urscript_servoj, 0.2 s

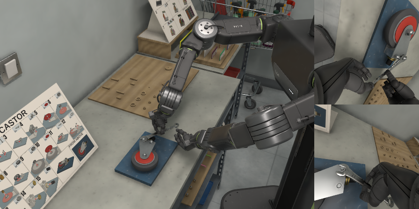R joints 93 4 -122 68 87 -75 139, 576 -31 57, -3 27 -96, 32 -91 -26, 3, tips 14 27 91, 15 47 92, 6 38 52, -8 36 47, -19 35 43. L joints 97 29 -140 106 -47 -15 -43, 506 3 77, 43 -90 0, 0 0 100, 11, tips 13 -27 105, 20 -52 105, 5 -51 105, -9 -34 56, -18 -33 50. Torso joints 771. Base. Camera 709 924 938, -10 -79 -61, -99 13 0
servoj([1.6250, 0.0647, -2.1296, 1.1903, 1.5197, -1.3094, 2.4174]) # right
rq_move(246) # right
set_thumb([0.014, 0.027, 0.091]) # right
set_index([0.015, 0.047, 0.092]) # right
set_middle([0.006, 0.038, 0.052]) # right
set_ring([-0.008, 0.036, 0.047]) # right
set_little([-0.019, 0.035, 0.043]) # right
servoj([1.6871, 0.5038, -2.4493, 1.8562, -0.8153, -0.2549, -0.7481]) # left
rq_move(219) # left
set_thumb([0.013, -0.027, 0.105]) # left
set_index([0.020, -0.052, 0.105]) # left
set_middle([0.005, -0.051, 0.105]) # left
set_ring([-0.009, -0.034, 0.056]) # left
set_little([-0.018, -0.033, 0.050]) # left
set_torso([0.771])
set_base([0.000, 0.000, 0.0000])

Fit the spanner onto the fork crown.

servoj([1.6244, 0.0628, -2.1289, 1.1869, 1.5192, -1.3095, 2.4171]) # right
rq_move(255) # right
set_thumb([0.016, 0.037, 0.085]) # right
set_index([0.016, 0.041, 0.090]) # right
set_little([-0.018, 0.035, 0.043]) # right
servoj([1.6863, 0.5043, -2.4485, 1.8557, -0.8162, -0.2543, -0.7480]) # left
rq_move(218) # left
set_base([0.000, 0.000, -0.0003])
